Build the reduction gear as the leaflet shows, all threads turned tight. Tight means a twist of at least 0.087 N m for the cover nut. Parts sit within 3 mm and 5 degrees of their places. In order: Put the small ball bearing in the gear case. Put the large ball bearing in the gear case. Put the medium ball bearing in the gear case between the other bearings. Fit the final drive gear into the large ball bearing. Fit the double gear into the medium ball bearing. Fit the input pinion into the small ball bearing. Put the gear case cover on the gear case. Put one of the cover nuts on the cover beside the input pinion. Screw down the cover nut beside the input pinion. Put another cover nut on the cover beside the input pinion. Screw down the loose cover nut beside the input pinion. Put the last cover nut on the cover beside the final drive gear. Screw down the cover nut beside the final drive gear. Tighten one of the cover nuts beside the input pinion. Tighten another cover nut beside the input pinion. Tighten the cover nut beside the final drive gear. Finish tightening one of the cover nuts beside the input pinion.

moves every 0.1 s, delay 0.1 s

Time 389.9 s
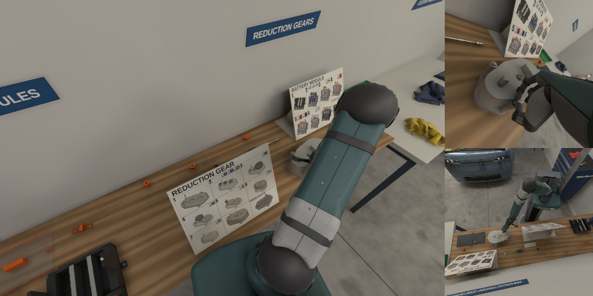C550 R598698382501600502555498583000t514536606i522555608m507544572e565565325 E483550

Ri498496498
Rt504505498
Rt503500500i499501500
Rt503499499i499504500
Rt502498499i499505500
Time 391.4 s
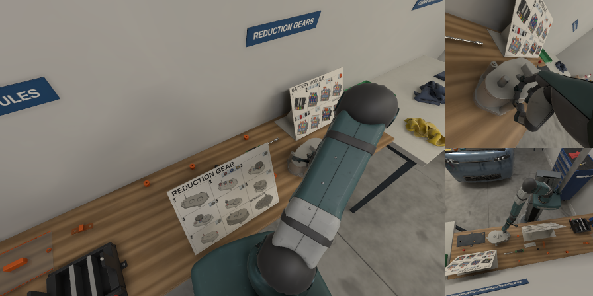C550 R598698382501600502555498583000t510537607i526553609m507544572e565565326 E483550

Rt505503498i496497497
Rt506503498
Rt506504498i496497497
Rt506504497
Rt506504497i498496497
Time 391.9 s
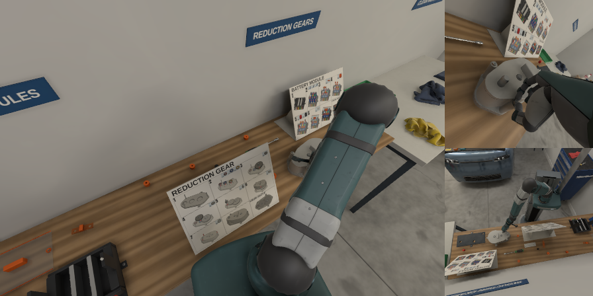C550 R598698382501600502555498583000t514536607i521555609m507544572e565565326 E483550

hold
hold
Rt502499500i499502500
Rt502498500i499505500
Rt501498500
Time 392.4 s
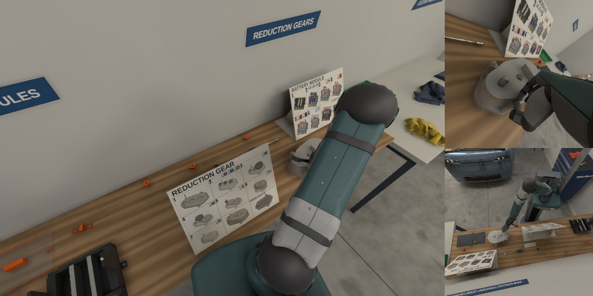C550 R598698382501600502555498583000t519535606i519556608m507544572e565565326 E483550

Rt496498500i503503500
Rt491500500i507499500
Rt489501500i509497500
Rt492502500i506496500
Rt498504500i502495499
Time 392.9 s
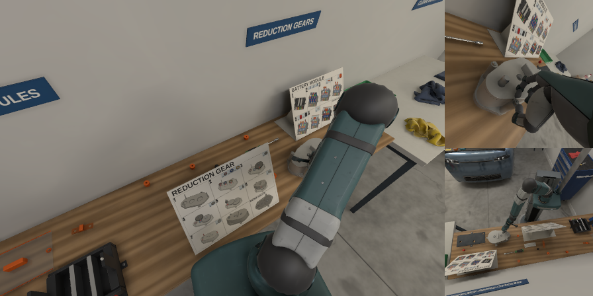C550 R598698382501600502555498583002t510534606i526558608m507544572e565565326 E483550

Rt503506499i498494498
Rt505507499i496493498
Rt505504499
Ri497496498
Rt505503498i497496497
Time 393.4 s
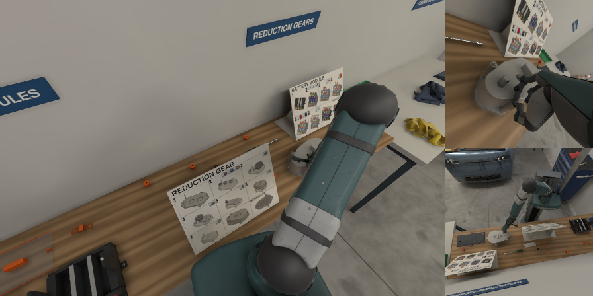C550 R598698382501600502555498583000t511537607i525553609m507544572e565565326 E483550

Rt505503498i496497497
Rt506503497
Rt506504497i496496497
Rt506504497i497496497
Rt506505498
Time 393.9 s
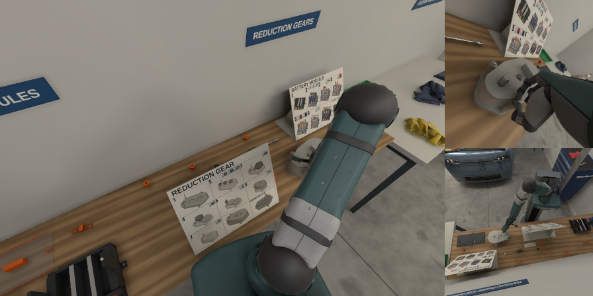C550 R598698382501600502555498583000t515535606i521555608m507544572e565565326 E483550

hold
Rt503499500i500501500
Ri499504500
Rt501498499i499505500
Rt498498500i501504500
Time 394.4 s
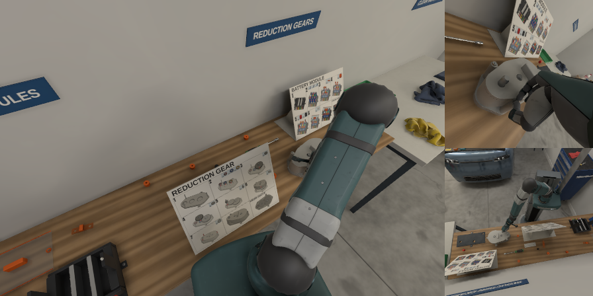C550 R598698382501600502555498583001t520534606i518557608m507544572e565565325 E483550

Rt493499500i506501500
Rt490501500i509498499
Rt490502500i508496500
Rt495503500i503495500
Rt501505499i499494499
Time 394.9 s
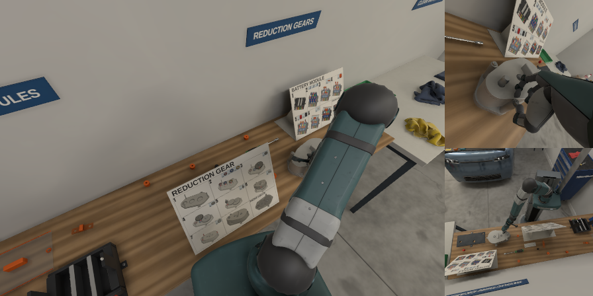C550 R598698382501600502555498583001t509534606i527557608m507544572e565565326 E483550

Rt504506499i496493498
Rt505505499
Ri497496498
Rt505503499i497496498
R500501500t505503498i496496497
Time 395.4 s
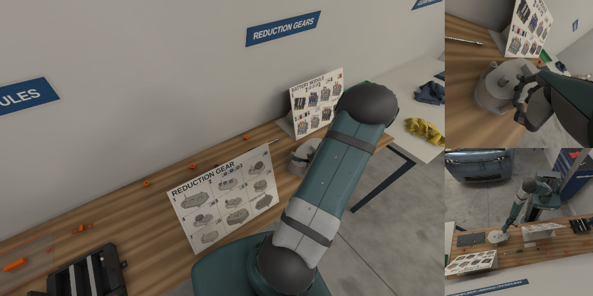C550 R598698382501600502555498583000t511537606i525554608m507544572e565565326 E483550

Rt506503498i496497497
Rt507503498i496496497
Ri497496497
Rt506504498
Ri499496498
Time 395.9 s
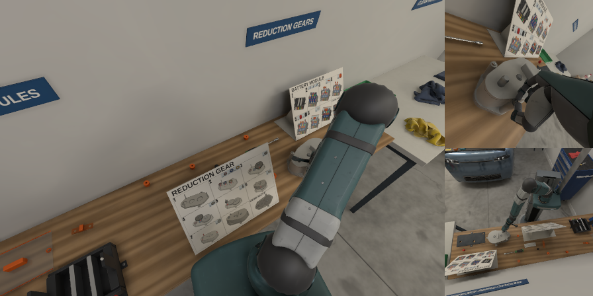C550 R598698382501600502555498583000t516535606i520555609m507544572e565565326 E483550

Rt503500500i499500500
Rt503499499i499503499
Rt502498499i499505500
Rt500498499i500505500
Rt495499500i504502500
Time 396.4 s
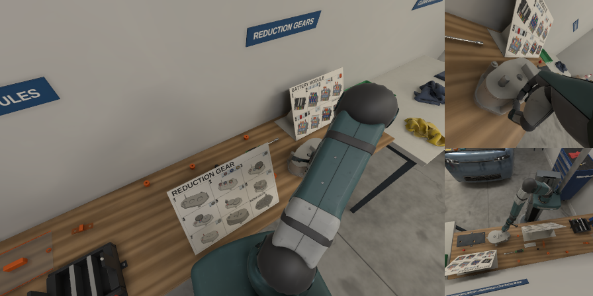C550 R598698382501600502555498583002t520534606i518558608m507544572e565565326 E483550

Rt491500501i508499500
Rt489502501i508497500
Ri505496500
Rt498504499i501495499
Rt503506498i497493498
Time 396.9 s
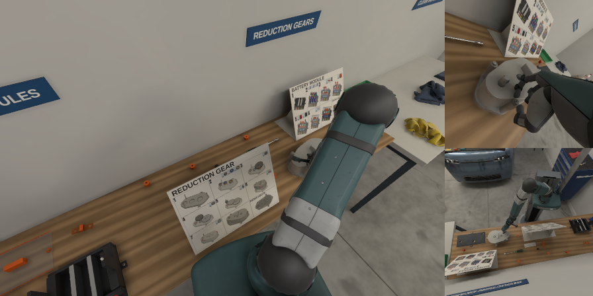C550 R598698382501600502555498583000t508535606i527557608m507544572e565566326 E483550

Rt505507498i496493498
Rt505504500
Rt505503499i497496498
hold
Rt506503498i496497497
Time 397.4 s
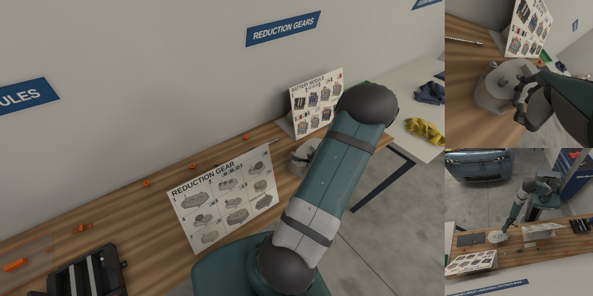C550 R598698382501600502555498583000t511537607i525554609m507544572e565565326 E483550

Rt506503498i496497497
Rt507504498i496497497
Rt506504497i497496497
Rt505504498
Rt504505498
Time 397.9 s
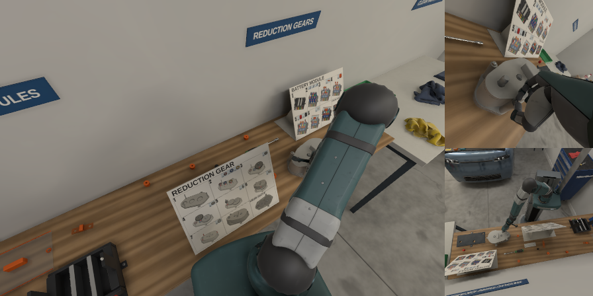C550 R598698382501600502555498583000t516535606i519555608m507544572e565565326 E483550

Rt503499500i500502500
Rt503498499i500505500
Rt501498499i499505500
Rt497498500i502503500
Rt492500500i506500500
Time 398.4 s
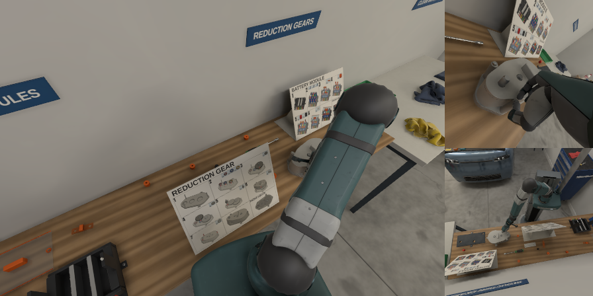C550 R598698382501600502555498583003t520533606i518559608m507544572e565566325 E483550

Rt489501500i509497500
Rt491502500i507496500
Rt496503500i502495499
Rt502505500i498494499
Rt505507499i496493498
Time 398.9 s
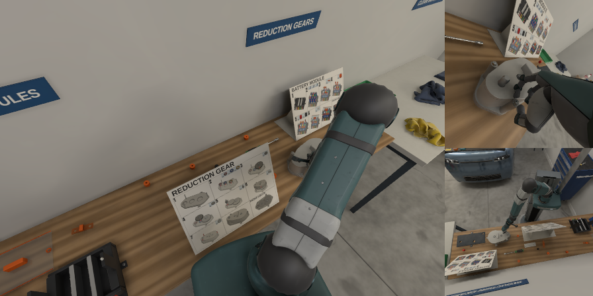C550 R598698382501600502555498583000t508535606i527555608m507544572e565566326 E483550

Rt505505499
Ri497496498
Rt505503498
Rt505503498i496497497
Rt506503498
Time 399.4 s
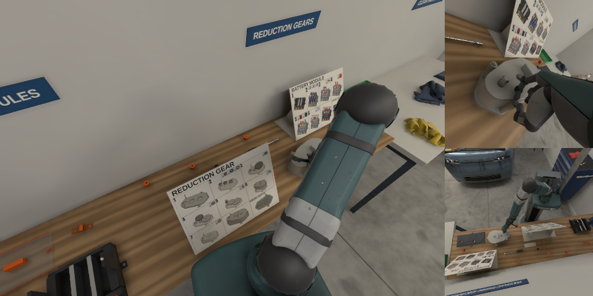C550 R598698382501600502555498583000t511537607i525554609m507544572e565565326 E483550

Rt506504497i496497497
Rt506504497i497496497
Rt506504498
Ri499496498
Rt503500500i499501500
